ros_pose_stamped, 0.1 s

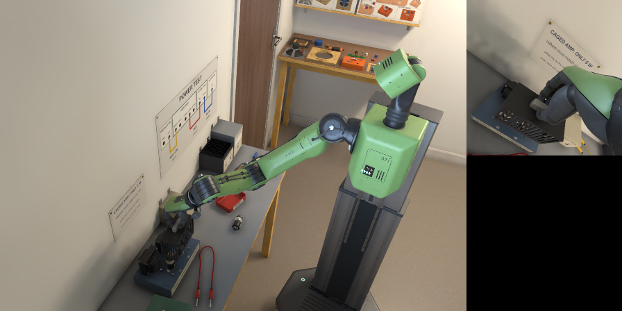R 526 -505 252, -2 -2 -100, 25 -97 1, 9, tips 15 34 124, 24 57 125, 6 57 125, -10 43 56. Base. Camera 1217 123 1300, -67 -40 -63, -55 84 4
pose: {position: {x: 0.5257, y: -0.5046, z: 0.2516}, orientation: {x: 0.992, y: 0.127, z: -0.011, w: 0.008}}
gripper: {position: 0.0087}
thumb: {thumb_x: 0.0147, thumb_y: 0.0337, thumb_z: 0.1241}
index: {index_x: 0.0238, index_y: 0.0574, index_z: 0.1250}
middle: {middle_x: 0.0058, middle_y: 0.0574, middle_z: 0.1249}
ring: {ring_x: -0.0100, ring_y: 0.0428, ring_z: 0.0559}
base: {forward: 0.0000, left: 0.0000, turn_left: 0.000}

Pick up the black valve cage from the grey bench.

pose: {position: {x: 0.5335, y: -0.5158, z: 0.2432}, orientation: {x: 0.992, y: 0.126, z: -0.008, w: 0.006}}
gripper: {position: 0.0000}
thumb: {thumb_x: 0.0163, thumb_y: 0.0526, thumb_z: 0.1179}
index: {index_x: 0.0217, index_y: 0.0480, index_z: 0.1215}
middle: {middle_x: 0.0054, middle_y: 0.0486, middle_z: 0.1208}
ring: {ring_x: -0.0100, ring_y: 0.0424, ring_z: 0.0562}
